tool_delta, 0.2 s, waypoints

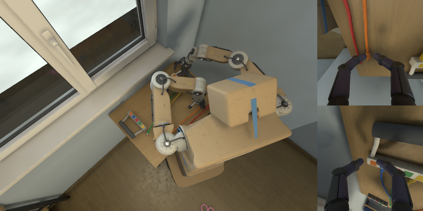R 119 1002 715, -45 89 6, 65 37 -67, 31, tips 0 -24 146, 0 23 147. L 255 1005 436, 22 97 11, -66 7 75, 16, tips 0 17 146, 0 -16 147. Base. Camera 1061, -2 92 40, 100 2 0

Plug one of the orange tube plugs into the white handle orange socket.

R500499500500500500501t500500500i500500500 L501496501501500500501t500501500i500500500 B500500500
